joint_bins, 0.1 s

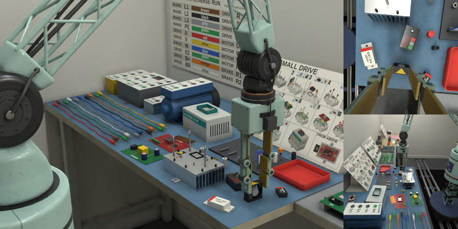R joints 3 45 120 -1 15 -88, 685 -33 60, 0 0 -100, 100 -7 0, 48. Torso joints 191. Base. Camera -235 -977 734, 53 78 -34, 82 -57 -3

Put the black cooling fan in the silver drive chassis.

127 121 129 128 133 136 59 128 128 128 128
